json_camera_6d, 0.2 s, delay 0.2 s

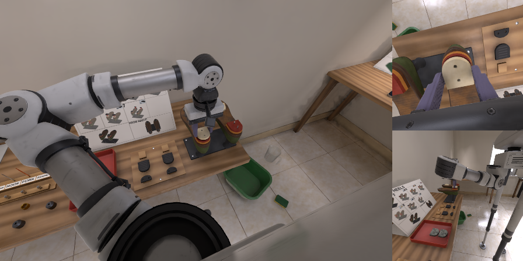R 24 1 542, -1 64 77, -94 27 -23, 46. Base. Camera 608, 0 -64 -76
{"arm": {"position": [0.024, 0.001, 0.542], "rotation": [0.351, 0.718, -0.601, -0.936, 0.266, -0.230], "gripper": 0.046}, "base": [0.000, 0.000, 0.000]}

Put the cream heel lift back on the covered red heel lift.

{"arm": {"position": [0.024, 0.006, 0.548], "rotation": [0.352, 0.717, -0.602, -0.936, 0.266, -0.231], "gripper": 0.040}, "base": [0.000, 0.000, 0.000]}
